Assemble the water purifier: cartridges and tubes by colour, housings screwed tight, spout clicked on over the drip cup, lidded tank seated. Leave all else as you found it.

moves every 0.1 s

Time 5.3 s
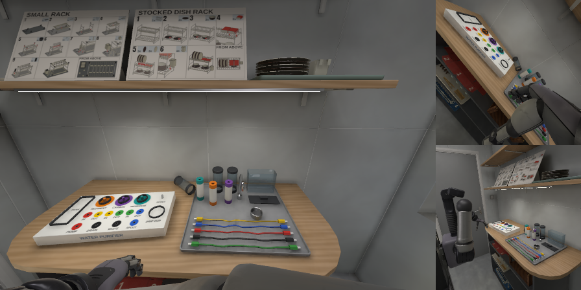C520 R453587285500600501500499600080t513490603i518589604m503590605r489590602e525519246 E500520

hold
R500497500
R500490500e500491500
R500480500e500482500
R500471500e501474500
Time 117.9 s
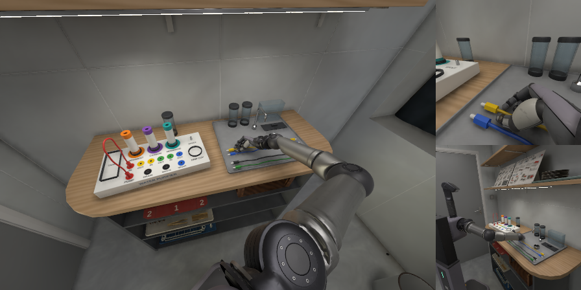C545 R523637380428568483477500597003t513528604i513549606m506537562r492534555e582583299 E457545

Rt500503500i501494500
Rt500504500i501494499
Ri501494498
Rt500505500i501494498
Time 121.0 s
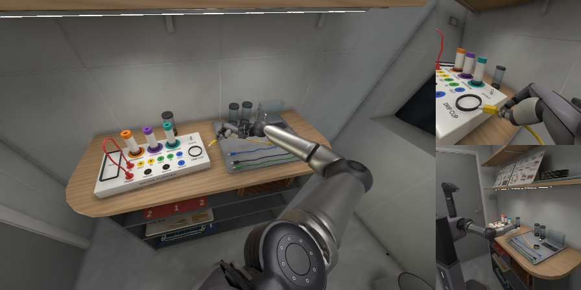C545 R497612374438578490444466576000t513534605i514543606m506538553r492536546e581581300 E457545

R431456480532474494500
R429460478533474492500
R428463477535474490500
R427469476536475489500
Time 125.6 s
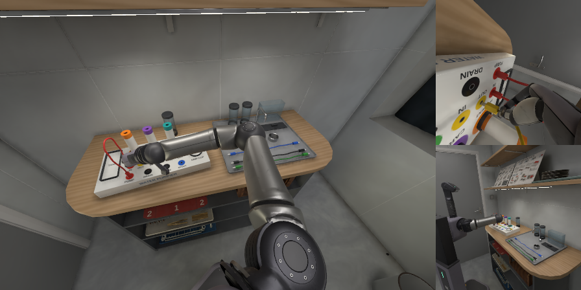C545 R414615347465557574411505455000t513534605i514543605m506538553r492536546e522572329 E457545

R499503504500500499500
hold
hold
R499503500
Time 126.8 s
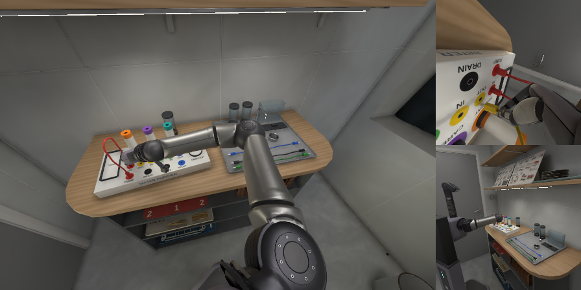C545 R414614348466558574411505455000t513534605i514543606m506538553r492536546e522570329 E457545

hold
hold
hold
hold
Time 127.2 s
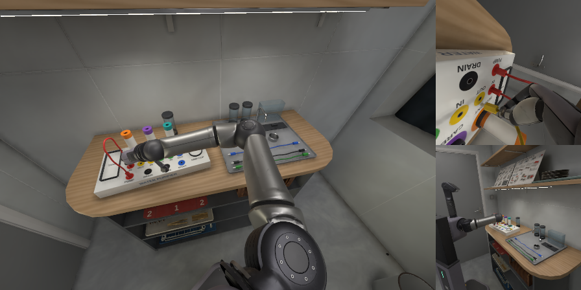C545 R414614348466558574411505455000t513534605i514543606m506538553r492536546e522570329 E457545

hold
hold
R500498499496500499500
R500497499492500497500i510459466
R500495500487501496500
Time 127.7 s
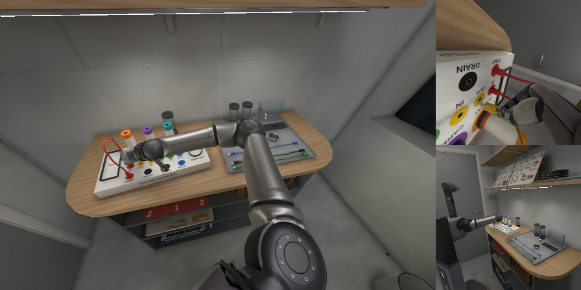C545 R414614348466561572411505454000t513534605i514543606m506538553r492536546e522569329 E457545

R499495500485501495500e494488498
R499495500485501496500e495490498
R499496500488500496500
R500496500491500498500
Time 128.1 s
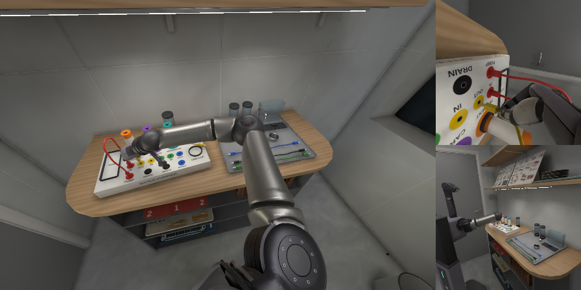C545 R414613348470573562411502455000t513534605i514543606m506538553r492536546e520565328 E457545

hold
hold
hold
hold
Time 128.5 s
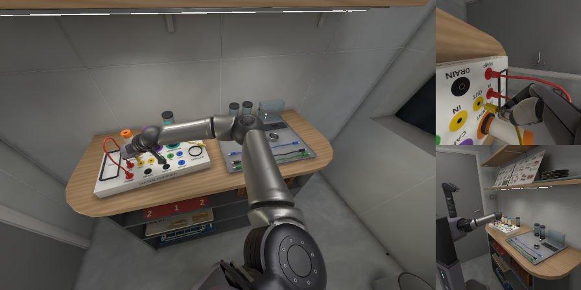C545 R414613348471576558411501454000t513534605i514543606m506538553r492536546e520565328 E457545

Ri510459466
hold
hold
R500501498
R501503498
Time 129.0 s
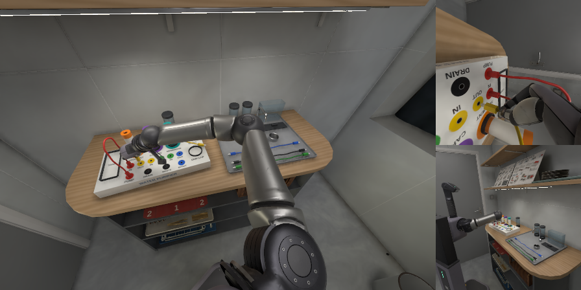C545 R414613348471576558411501455000t513534605i514543606m506538553r492536546e520565328 E457545

R501506498500500499500
R501507498
R500506498
R500505498
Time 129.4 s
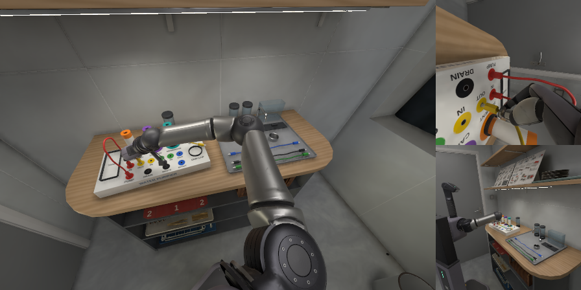C545 R414615348471576558411501455000t513534605i514543605m506538553r492536546e520565328 E457545

Ri510459466
R500503499
hold
hold
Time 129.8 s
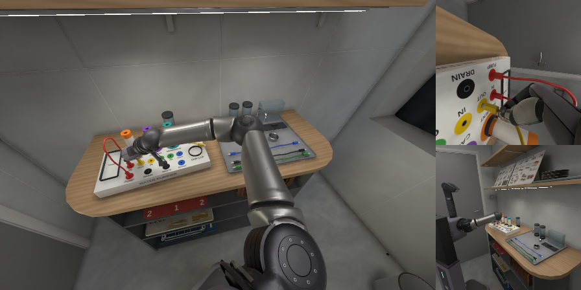C545 R414615348471576558411501454000t513534605i514543605m506538553r492536546e519565328 E457545

R500502501t506538476i509463473
R501501502t504533481i507468479
Rt503529485i506471483
R500502501t503526487i505474486
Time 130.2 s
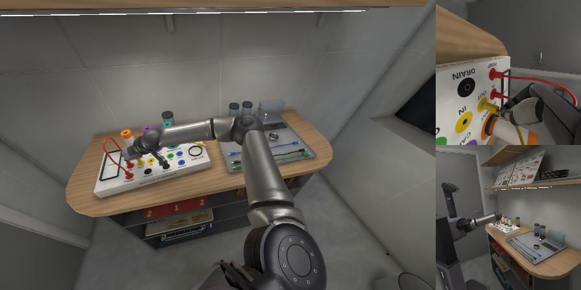C545 R415615349471576558411501454000t513534605i514543606m506538553r492536546e520565328 E457545

R500505500t503524488i505476487
R500509499t502523490i504477489
R500512499t502522490i504478489
R500515499t502521491i504479490
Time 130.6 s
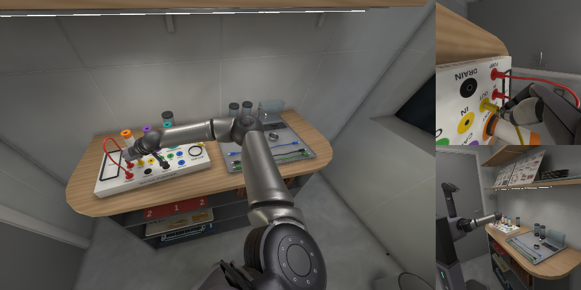C545 R415617349471576558411501454000t513534605i514543605m506538553r492536546e519566329 E457545

R500516500
R500517501i504480490
R500516501t502521491i504481491
hold
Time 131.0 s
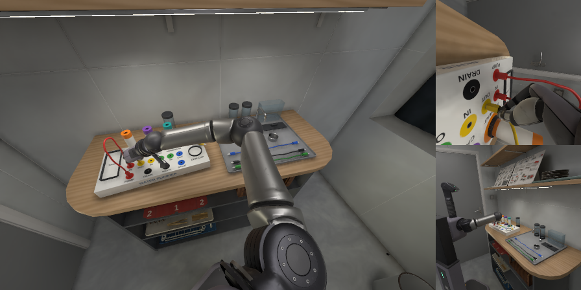C545 R414618349470575559411500454000t513533605i514543605m506538553r492536546e519567329 E457545

Rt502520492
hold
hold
hold
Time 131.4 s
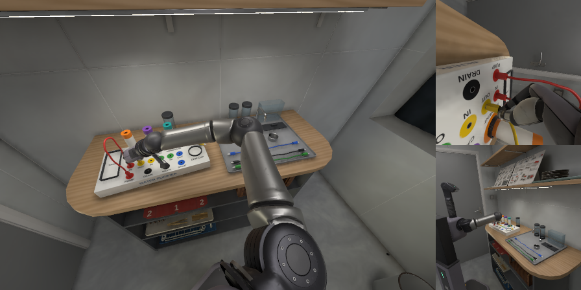C545 R414618349469575559411500454000t513534605i514543605m506538553r492536546e519567329 E457545

hold
R500514504
R499515505
R499518505
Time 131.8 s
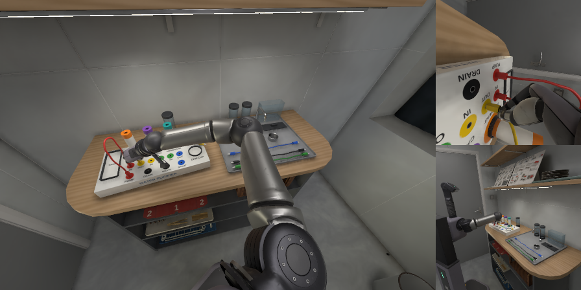C545 R414618350470575559411500454000t513533605i514543605m506538553r492536546e518567329 E457545

R499520505
R499520503
R500523502
hold
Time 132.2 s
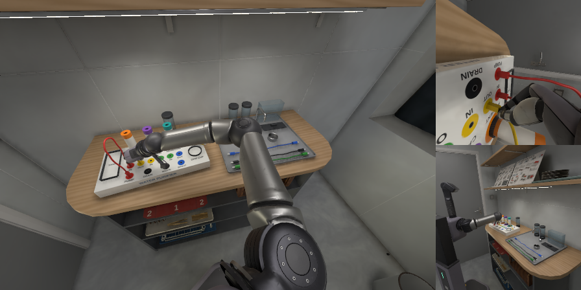C545 R413619350469574559411499454000t513533605i514543605m506538553r492536546e517568330 E457545

R500522502
R500516502
R500508503
R500502502e502499500
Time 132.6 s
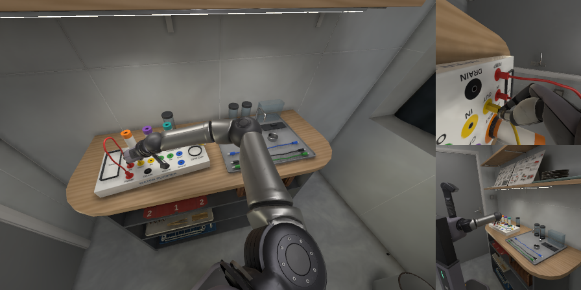C545 R413619350470575559411500454000t513533605i514543605m506538553r492536546e518567330 E457545

R501498501e503498500
R501499500e503500500
hold
hold
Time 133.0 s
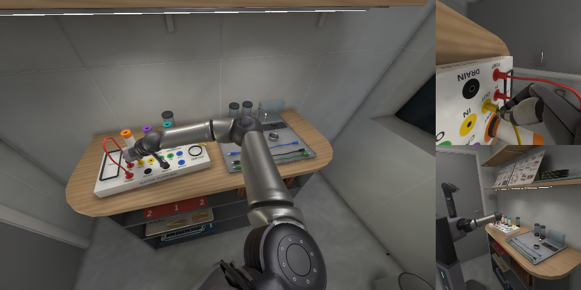C545 R414617349471576558411501454000t513533605i514543605m506538553r492536546e519566329 E457545

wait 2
R499501501t502517493i503484493m500500501r500500501
Rt501507496i501494497m500499504r500499504
R500500501t500495499i499507500m500498507r500498508
R501498499t500491500i499511500m500499506r500499506
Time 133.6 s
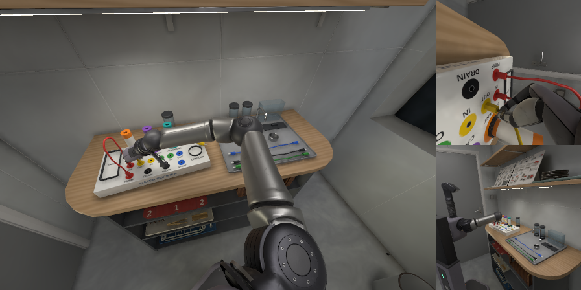C545 R414617349471576558411501454000t513532604i514544605m506537557r492535550e519566329 E457545

R503491495t500490500i499513500m500500505r500499504
R507484490500502500500t500494500i499512500m500500504r500499502
R518480488497509499500i499504500m500500502r500499502
R531481489493518497500i500499500
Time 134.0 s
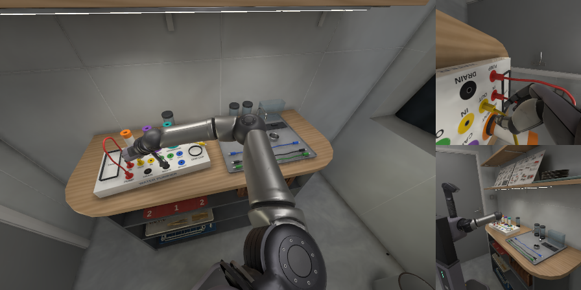C545 R417614347473577558410501457010t513524604i513557605m506536562r492534555e522564328 E457545

R543485496490527496500
R549491503488534495500e530494498
R552495509488538496500e528498498
R551496512488539496500e525500498
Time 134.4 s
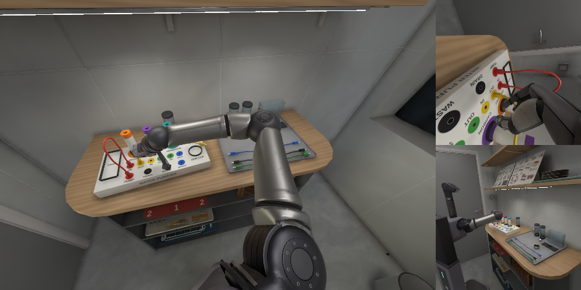C545 R432611347495584554401502488009t513524604i513555605m506537562r492534556e531562328 E457545

R550497516489540498500
R548497519490540499500
R546498522492541500500
R544498525493541501500
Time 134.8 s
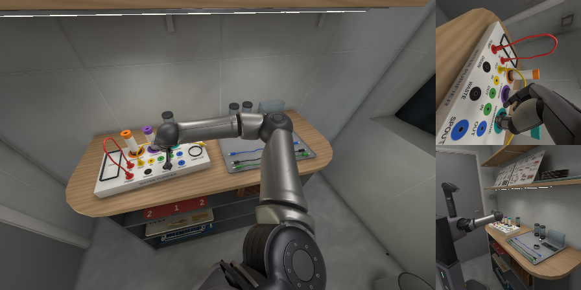C545 R448610352517590541405504531009t513524604i513555605m506537562r492534556e538562327 E457545

R542498529495541502500
R540498532496541502500
R538497535498541503500e504504500
R535498536499541504500
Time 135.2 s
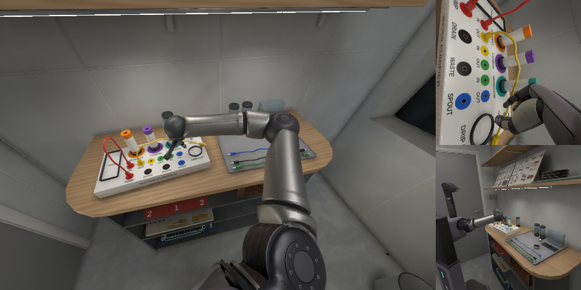C545 R462610362530592525429504570009t513524604i513555605m506537562r492534556e541562326 E457545

R532502535501539504500
R528505532501535504500
R522511525502527503500
R515513517501519502500
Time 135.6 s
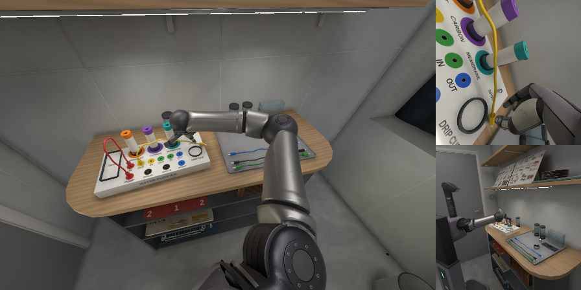C545 R472611372533594512462501592009t513524604i513555605m506537562r492534556e540563326 E457545

R508511509501511501500
hold
hold
hold
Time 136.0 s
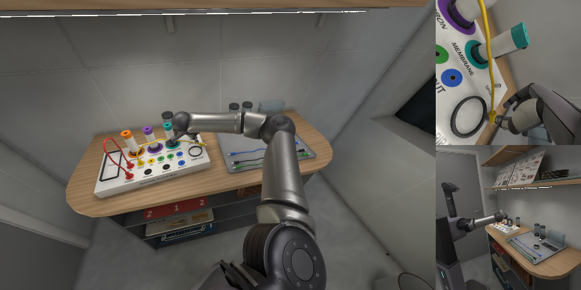C545 R474614375533594510471500596009t513524604i513555605m506537562r492534556e539564327 E457545

hold
R499507499500501500500
R498514500500502500500
R498519500
R498518500501502499500
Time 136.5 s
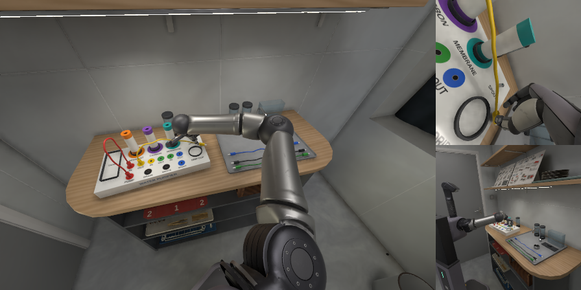C545 R474618375533594509472500596009t513524604i513555605m506537562r492534556e538565327 E457545

R499513499
hold
R499501498500500500500
Rt500504500i500497500
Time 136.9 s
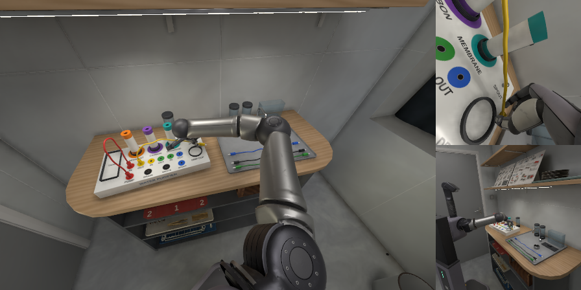C545 R474621375534594509473500596009t513524604i513555605m506537562r492534556e537566327 E457545

Ri500496500
Rt500504500i500496500
Rt500504500i500496500
Rt500504500i501496500
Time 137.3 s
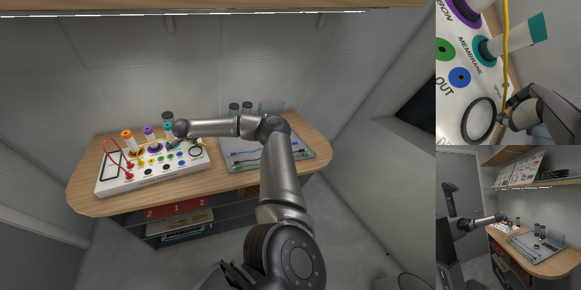C545 R473621375534594509473500596003t513528604i513550605m506537562r492534556e537566327 E457545

Rt500504500i501496500
Rt500504500i501496500
Rt500504500i500496500
Rt500505500i500495500
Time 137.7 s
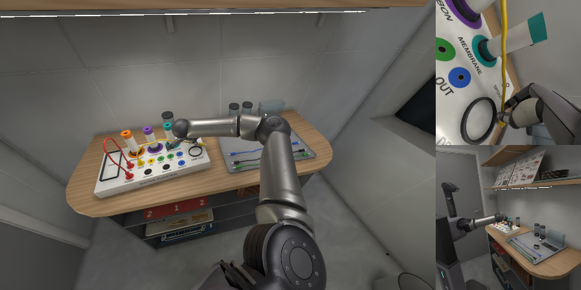C545 R474621375534594509473500596000t513531605i514547606m506537562r492534556e537566327 E457545

Rt500506499i501494499
Rt500508499i501493498
Ri501496499
Rt502521491i504480491m500500499r500500499
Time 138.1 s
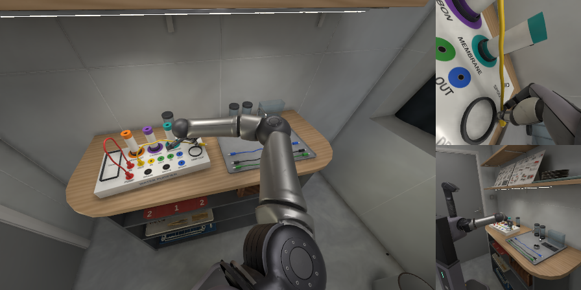C545 R474621375534594509473500596000t513532606i514547606m506537562r492534556e537566327 E457545

Rt505536479i508463478m500500497r500500497
Rt507545467i511455464
Rm500500497
Rt507546467m500500497r500500498
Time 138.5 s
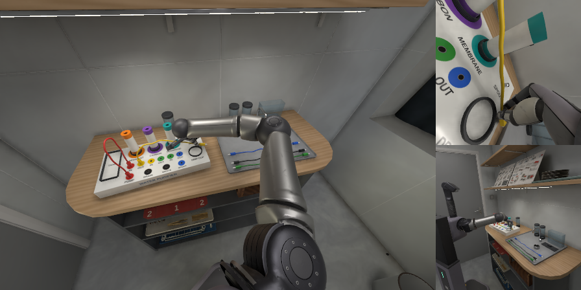C545 R474621375534594509473500596000t513532605i514546606m506537559r492534553e537566327 E457545

Rr500500498
Rm500500497r500500498
Rr500500498
Rm500500498r500500498
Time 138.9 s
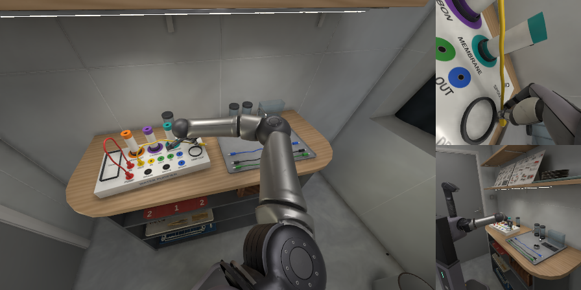C545 R474621375534594509473500596000t513533605i514546606m506537555r492534550e537566327 E457545

R499493499500500501500m500500498r500500498
R498482498500500502500r500501498
R490473492497500509500m500501498
R477470481494499520500i511455464e512498497
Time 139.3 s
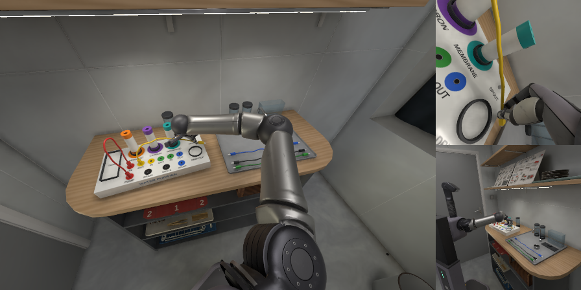C545 R472616374529595508473500596000t513533605i514546606m506537553r492535548e538564327 E457545

R463473471490498532500r500501499e515503497
R455477465488498540500e518508497
R450481462486498544500
R449483460485498546500r500501499
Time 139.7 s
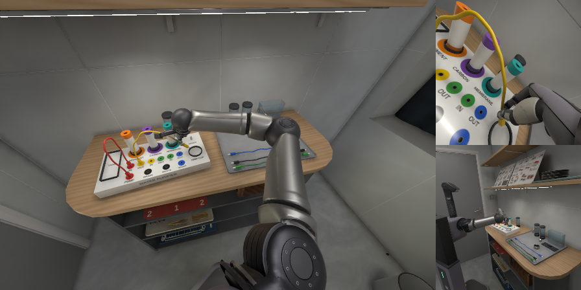C545 R456610363487599495471501596000t513533605i514546606m506538553r492535547e543566326 E457545

R447486460485498546500
R445488461485498546500
R443496471487498541500i511455464
R442507486489498533500
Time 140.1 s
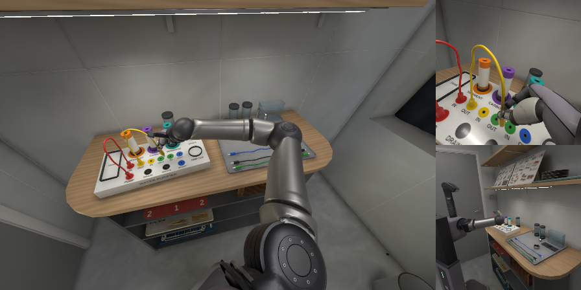C545 R437606352443580481468500595000t513533605i514546606m506538553r492536546e545569326 E457545

R450517499493498522500
R464523505496499512500
R479520505
R491513503
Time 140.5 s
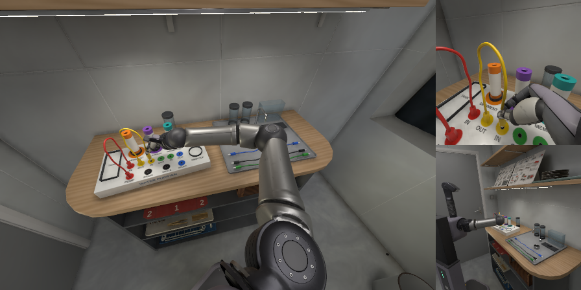C545 R426612352433570476467501594000t513533605i514546606m506538553r492536546e538573328 E457545

hold
R499501500
hold
hold
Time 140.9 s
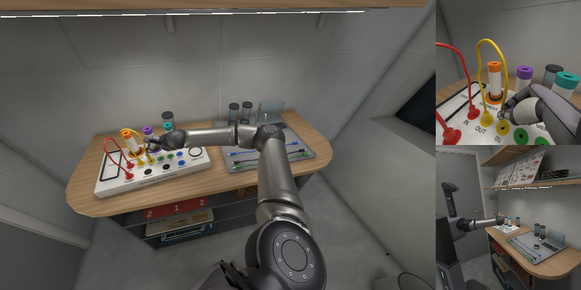C545 R425613353432570476467500594000t513533605i514546606m506538553r492536546e537574328 E457545

Ri511455464
hold
hold
hold
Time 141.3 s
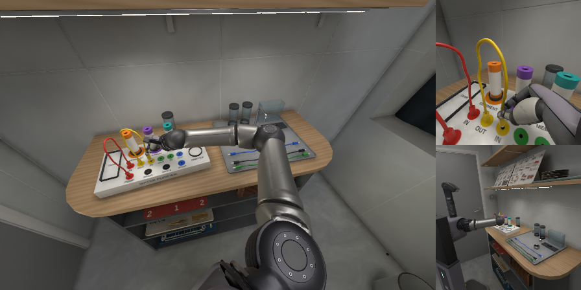C545 R425613353432570476467500594000t513533605i514546606m506538553r492536546e537574328 E457545

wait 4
Ri511455464
hold
R498501501499500498500e499502500
R497502502498500497500
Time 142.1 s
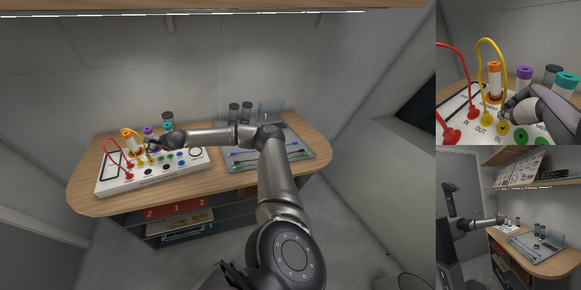C545 R425613353433570476467500594000t513533605i514546606m506538553r492536546e536574328 E457545

R497504502498500497500
R498505501
R500506500
R502506499
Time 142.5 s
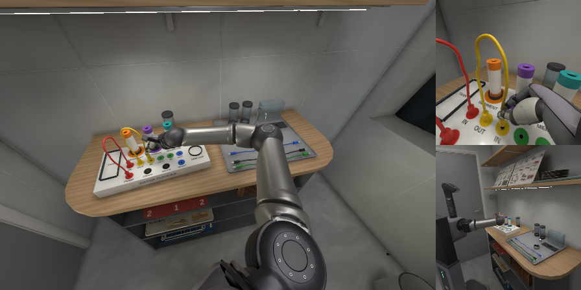C545 R424614354434571475467503594000t513533605i514546606m506538553r492536546e535573329 E457545

hold
hold
hold
hold
hold
